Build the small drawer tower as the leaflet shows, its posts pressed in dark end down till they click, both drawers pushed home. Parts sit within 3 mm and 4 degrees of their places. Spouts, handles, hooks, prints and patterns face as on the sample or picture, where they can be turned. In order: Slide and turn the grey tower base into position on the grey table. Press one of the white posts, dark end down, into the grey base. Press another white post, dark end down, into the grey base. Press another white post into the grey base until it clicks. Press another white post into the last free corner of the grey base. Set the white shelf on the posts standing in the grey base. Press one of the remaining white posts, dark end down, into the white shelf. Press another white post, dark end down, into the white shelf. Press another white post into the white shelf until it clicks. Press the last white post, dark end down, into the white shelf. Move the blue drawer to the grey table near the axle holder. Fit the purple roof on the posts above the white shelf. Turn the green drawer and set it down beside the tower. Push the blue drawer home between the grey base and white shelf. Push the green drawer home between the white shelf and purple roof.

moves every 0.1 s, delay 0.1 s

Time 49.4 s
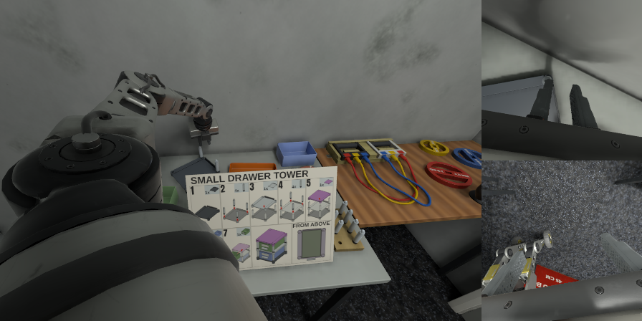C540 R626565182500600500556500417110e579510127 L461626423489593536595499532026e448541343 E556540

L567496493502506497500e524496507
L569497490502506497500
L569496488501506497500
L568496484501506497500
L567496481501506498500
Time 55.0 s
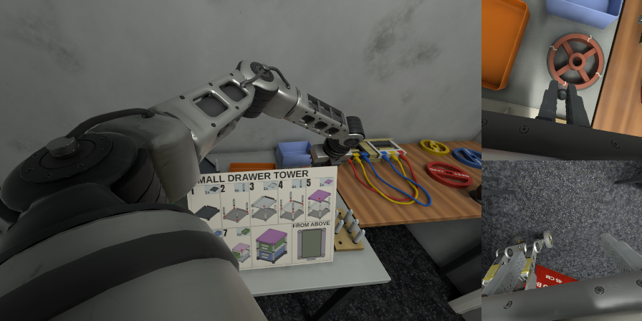C540 R626565182500600500556500417110e579509127 L563617375496593538599499513013e504536339 E556540

L435495524499495501500e441496517
L434499520500496500500
L433502515501496500500
L432505510501495500500
L431510505500495501500e439508496
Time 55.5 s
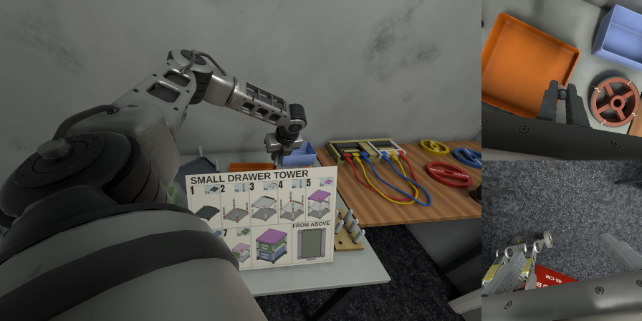C540 R626565182500600500556500417110e579510127 L528616386493593537598498521013e473533347 E556540

L432512502500495500500
L433515498501495500500
L434517494501496500500
L434520490501496501500
L435520486501496501500
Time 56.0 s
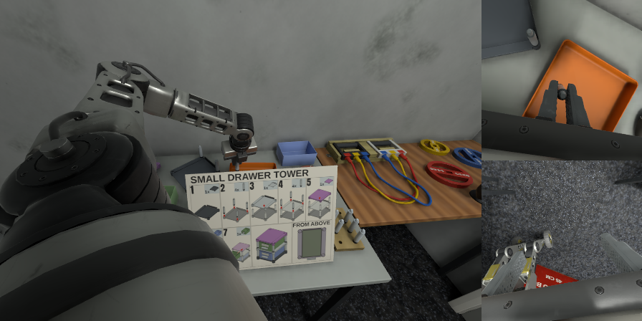C540 R626564182500600500556500417110e579509128 L492623385490592538596498529013e442536341 E556540

L436519483500496501500e458499474
L438516480500497501500e461495473
L445511480499498500500e466494472
L455505481498499500500e470495472
L470502485498500500500
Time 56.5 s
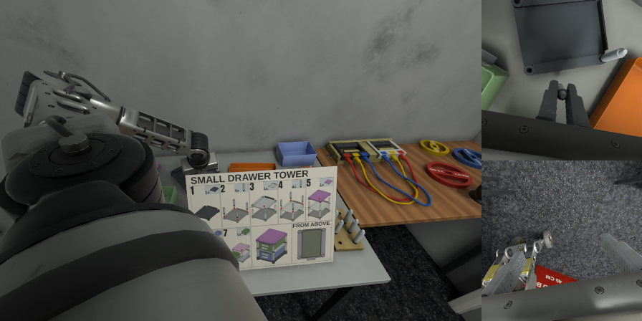C540 R626565182500600500556500417110e579510127 L460631375488592537594499535013e420537327 E556540

L482501490498501501500
L491501496
hold
L500500500
hold
L500500501
